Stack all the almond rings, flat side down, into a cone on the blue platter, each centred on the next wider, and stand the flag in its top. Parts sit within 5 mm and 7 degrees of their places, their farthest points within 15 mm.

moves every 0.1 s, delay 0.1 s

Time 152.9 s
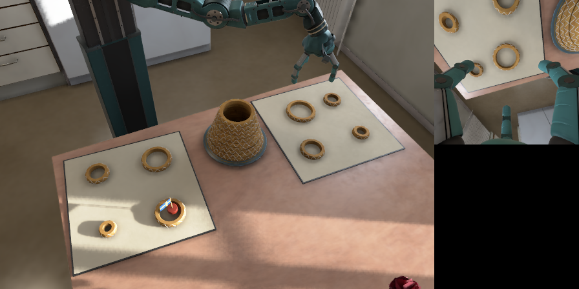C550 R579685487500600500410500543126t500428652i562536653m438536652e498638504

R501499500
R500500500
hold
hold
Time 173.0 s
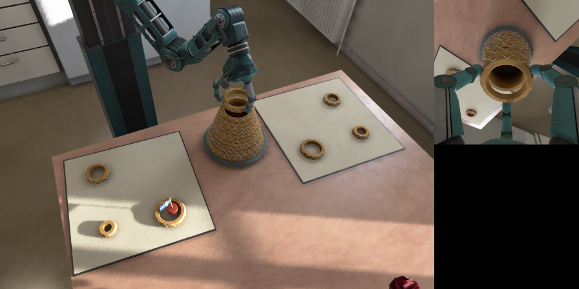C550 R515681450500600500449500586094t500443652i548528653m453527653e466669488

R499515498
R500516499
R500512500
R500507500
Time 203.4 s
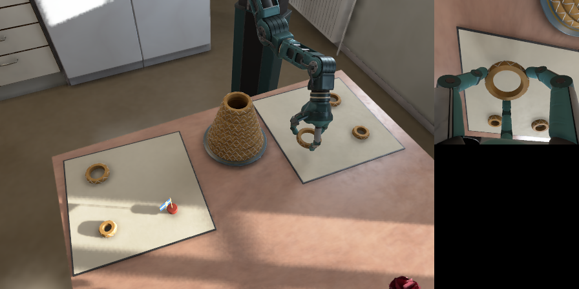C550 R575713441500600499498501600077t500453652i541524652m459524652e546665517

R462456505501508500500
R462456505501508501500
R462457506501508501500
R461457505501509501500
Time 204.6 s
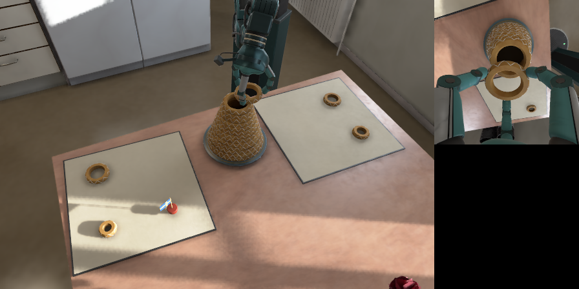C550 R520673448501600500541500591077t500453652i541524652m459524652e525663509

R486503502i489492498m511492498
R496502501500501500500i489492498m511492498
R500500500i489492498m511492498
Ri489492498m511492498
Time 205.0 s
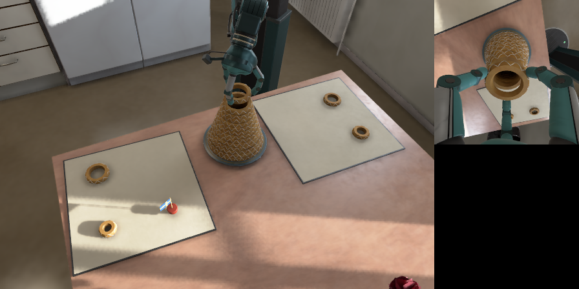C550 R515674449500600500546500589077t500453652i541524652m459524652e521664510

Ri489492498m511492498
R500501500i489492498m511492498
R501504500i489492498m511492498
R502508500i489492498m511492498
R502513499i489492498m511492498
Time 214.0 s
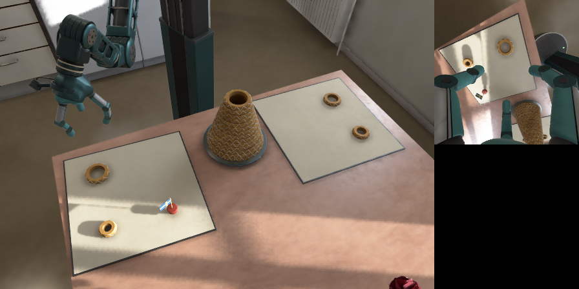C550 R410669413500600500551500586090t500446652i546527652m454527652e423658475

R500499501
hold
hold
R499503500 B500500500
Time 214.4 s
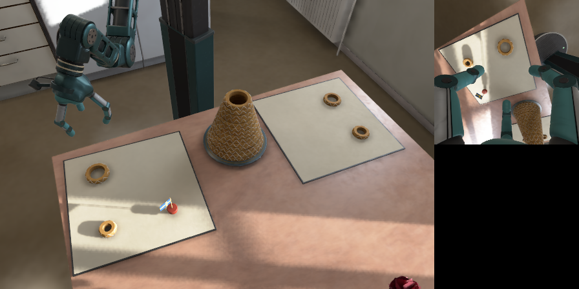C550 R410668414500600500551500586090t500446652i546527652m454527652e423658475

R498508500
R496519499500501500500
R495530499
R493542499500501500500
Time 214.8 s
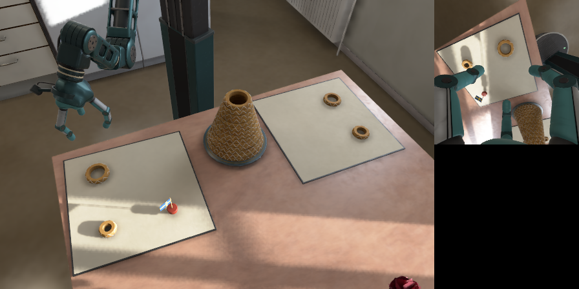C550 R409674413500600500551500586090t500446652i546527652m454527652e423660476

R491550499500502500500
R490554499
R491555498500502500500
R492554498499502500500
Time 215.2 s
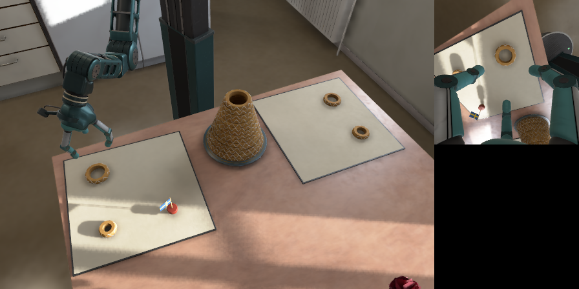C550 R405695413500600501553500585090t500446652i546527652m454527652e422668484

R492552499499502500500
R493544499
R495534499499501500500
R497521500
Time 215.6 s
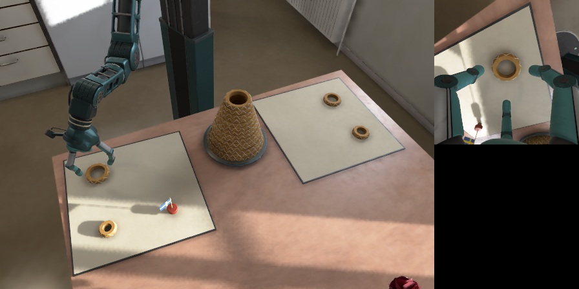C550 R402716412500600500555500583090t500446652i546527652m454527652e421673490

R498510500
R499503500
hold
hold
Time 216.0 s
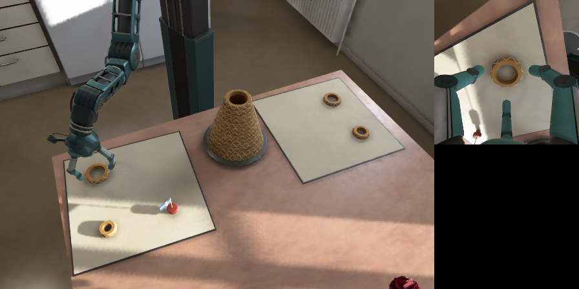C550 R401720412500600500556500583090t500446652i546527652m454527652e421674491

hold
R500505500
R501512500
R501518500
R500521500
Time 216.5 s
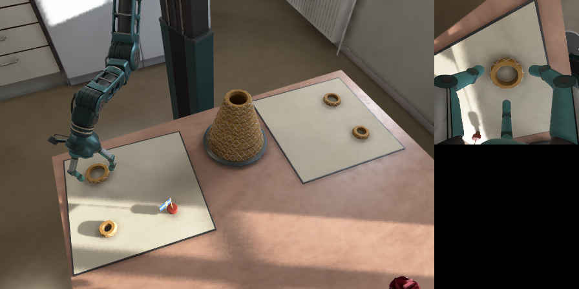C550 R401722412500600500556500583090t500446652i546527652m454527652e421674491

R500516501
R500509501
R500504500
hold
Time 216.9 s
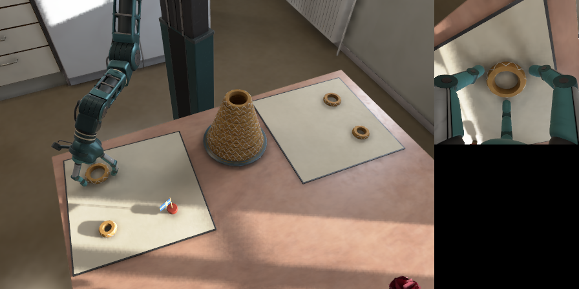C550 R401729412500600500556500583090t500446652i546527652m454527652e421675492

hold
hold
Rt500505500i496497500m504497500
hold
Rt500505500m504497500
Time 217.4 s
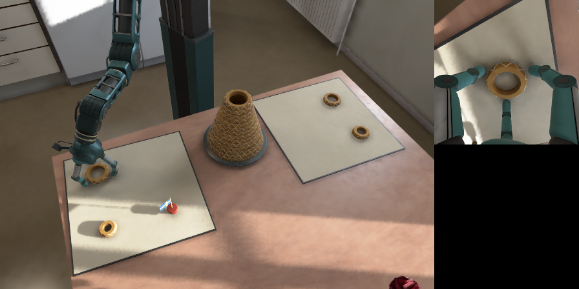C550 R401729412500600500556500583086t500449652i545526652m455526652e421675492

Rt500505500i496497500m504497500
Rt500505500i496498500m504498500
Rt500505500i496498500m504498500
Rt500505500i496498500m504498500
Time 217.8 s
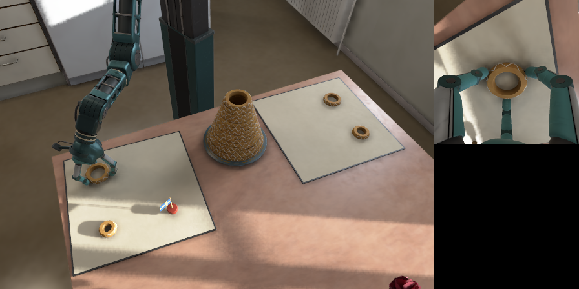C550 R401729412500600500556500583075t500454652i540523652m460523652e421675492

Rt500499500i499500500m504498500
Rt500502500i496498500
Rt500507499i491495499m508495499
Rt500512498i486492497m512493497
Rm513493497
Rt500510498
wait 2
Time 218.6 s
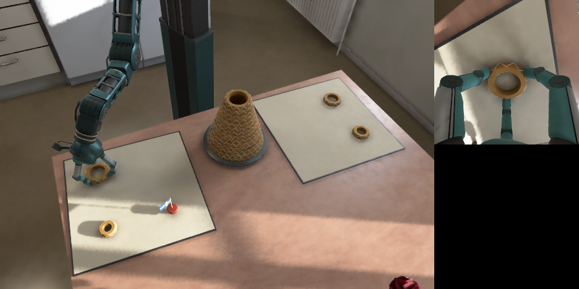C550 R401729412500600499556500583070t500457652i538522652m462522652e421675492

R500497500
R501493500
R506485501501499501500
R514479504501497501500
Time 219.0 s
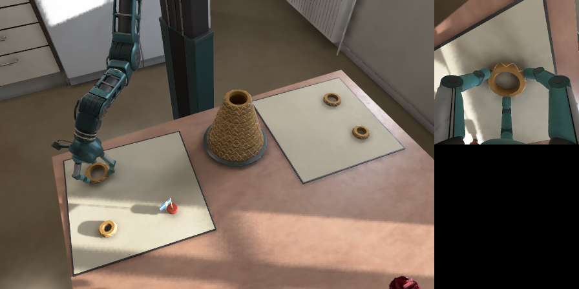C550 R402727412500600500556500583065t500458652i537521652m466520652e421675492

R529480509500494500500t500510498i488493497m510494498
R542484514500492500500t500509499i491495499m508495499
R547483516501491500500t500497502i503502503m497502503
R531486510t500500502i501501503m499501503
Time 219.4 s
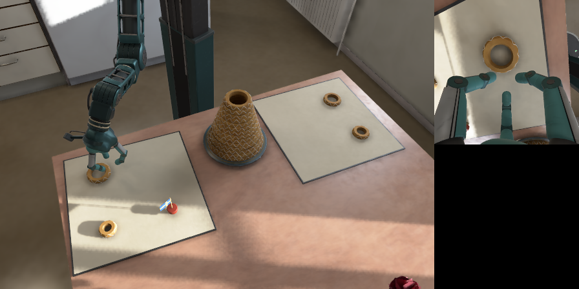C550 R415719416499600500547501588036t500471650i522513649m478513649e426677495

R511494503500498499500t500500502i500500502m500500502
Rm503498501
Rt500504500i496498500m504498500
Rt500505500i497498500m504498500
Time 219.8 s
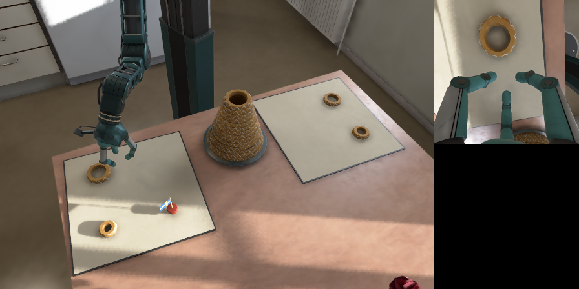C550 R421717418500600500544500590038t500471652i523513652m477513652e429678497

Ri497498500m504498500
Rt500504500i496498500m504498500
Rt500504500m504498500
Rt500504500i496498500m504498500
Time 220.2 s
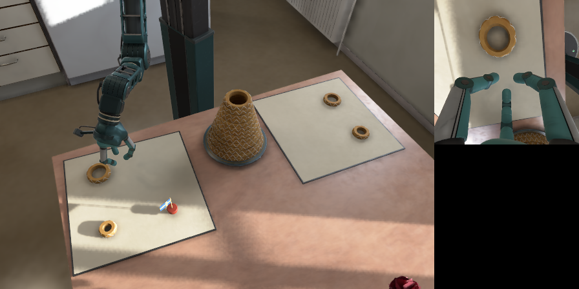C550 R421717418500600500544500590029t500476652i519511652m481511652e429678497

Rt500496500i504503500m495503500
Rt500489500i510506500m489506500
Rt500484500i515509500m484509500
Rt500483500i516509500m483510500
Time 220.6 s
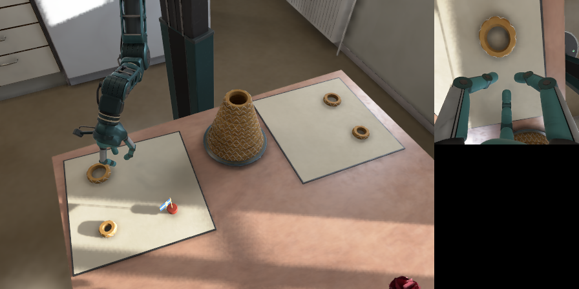C550 R420717418500600500544500590039t500471652i524514652m477513652e429678497

Rt500483500i517510500m483510500
Rt500485500i515508500m485508500
hold
hold
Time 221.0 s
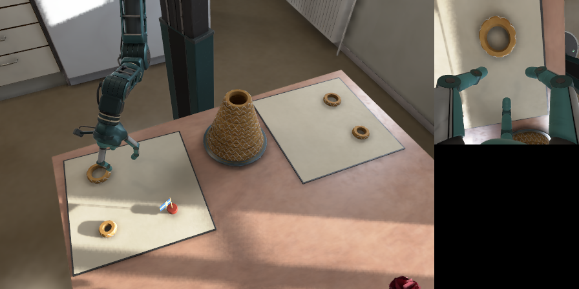C550 R420717418500600500544500590081t500450652i542524652m458524653e429678497

hold
hold
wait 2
R497499499t500498500i501501500m499501500
R492498498500502500500
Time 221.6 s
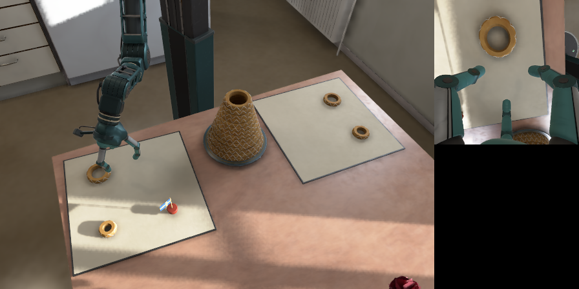C550 R420717418500600500544500590088t500448652i545526652m455526653e429678497

R480499494500504500500
R469503491500506500500
R464508489500507500500
R466510490500507500500
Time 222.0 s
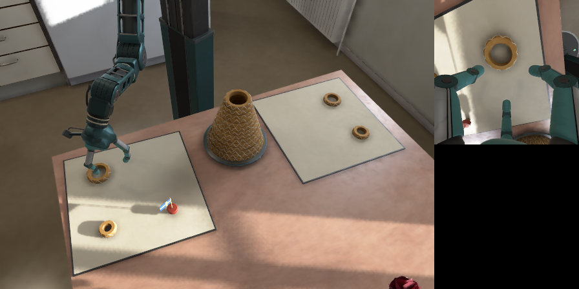C550 R411717415500600500550500586090t500446652i546527652m454527652e426677495

R477508493500505500500
R488504496
hold
hold
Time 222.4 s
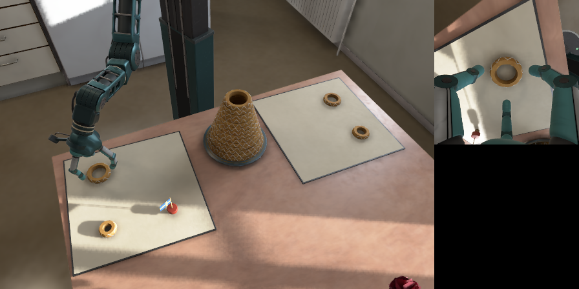C550 R402720412500600500555499583090t500446652i546527652m454527652e421674491

hold
hold
R500506500
R501512500
